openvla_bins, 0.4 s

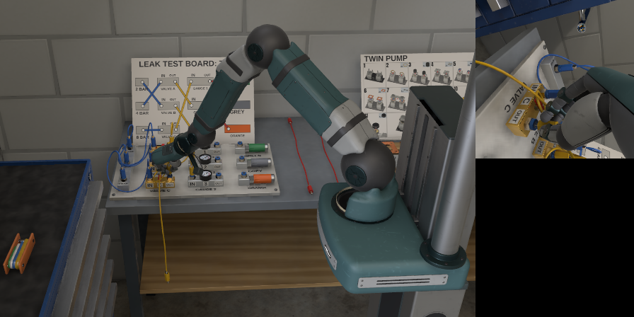R -207 32 1727, 2 43 90, -100 -3 3, 4, tips 14 36 124, 23 51 124, 6 57 126. Base. Camera 1797, 0 -86 -52

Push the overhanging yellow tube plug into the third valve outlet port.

128 131 130 128 128 128 0 130 137 123 127 123 125 127 123 125 128 128 128
